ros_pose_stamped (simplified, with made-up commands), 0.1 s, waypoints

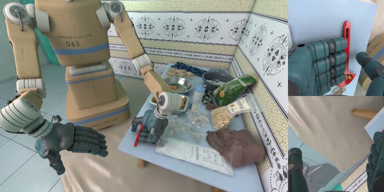R 698 -109 76, 9 35 -93, 0 94 35, 156, tips 0 -96 181, 43 93 184, 14 93 184, -14 93 184, -43 93 184. L 655 190 11, -27 -30 -92, -59 -71 40, 25, tips 0 61 181, 43 11 166, 14 11 166, -14 11 166, -43 11 166. Camera 1057 17 575, -74 32 -59, 40 92 -1
right_pose: {position: {x: 0.6975, y: -0.1088, z: 0.0759}, orientation: {x: 0.007, y: 0.983, z: 0.176, w: 0.044}}
right_gripper: {position: 0.1564}
right_thumb: {thumb_x: 0.0000, thumb_y: -0.0959, thumb_z: 0.1806}
right_index: {index_x: 0.0427, index_y: 0.0929, index_z: 0.1836}
right_middle: {middle_x: 0.0142, middle_y: 0.0929, middle_z: 0.1836}
right_ring: {ring_x: -0.0142, ring_y: 0.0929, ring_z: 0.1836}
right_little: {little_x: -0.0427, little_y: 0.0929, little_z: 0.1836}
left_pose: {position: {x: 0.6554, y: 0.1902, z: 0.0106}, orientation: {x: 0.920, y: -0.334, z: -0.076, w: 0.188}}
left_gripper: {position: 0.0248}
left_thumb: {thumb_x: 0.0000, thumb_y: 0.0615, thumb_z: 0.1807}
left_index: {index_x: 0.0427, index_y: 0.0109, index_z: 0.1658}
left_middle: {middle_x: 0.0142, middle_y: 0.0109, middle_z: 0.1658}
left_ring: {ring_x: -0.0142, ring_y: 0.0109, ring_z: 0.1658}
left_little: {little_x: -0.0427, little_y: 0.0109, little_z: 0.1658}

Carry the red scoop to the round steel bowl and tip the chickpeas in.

right_pose: {position: {x: 0.6975, y: -0.1087, z: 0.0759}, orientation: {x: 0.008, y: 0.984, z: 0.175, w: 0.044}}
right_thumb: {thumb_x: 0.0000, thumb_y: -0.0958, thumb_z: 0.1806}
right_index: {index_x: 0.0427, index_y: 0.0934, index_z: 0.1833}
right_middle: {middle_x: 0.0142, middle_y: 0.0928, middle_z: 0.1837}
right_ring: {ring_x: -0.0142, ring_y: 0.0928, ring_z: 0.1837}
right_little: {little_x: -0.0427, little_y: 0.0928, little_z: 0.1837}
left_pose: {position: {x: 0.6554, y: 0.1908, z: 0.0056}, orientation: {x: 0.920, y: -0.336, z: -0.077, w: 0.187}}
left_gripper: {position: 0.0251}
left_thumb: {thumb_x: 0.0000, thumb_y: 0.0621, thumb_z: 0.1806}
left_index: {index_x: 0.0427, index_y: 0.0111, index_z: 0.1656}
left_middle: {middle_x: 0.0142, middle_y: 0.0111, middle_z: 0.1656}
left_ring: {ring_x: -0.0142, ring_y: 0.0111, ring_z: 0.1656}
left_little: {little_x: -0.0427, little_y: 0.0111, little_z: 0.1656}
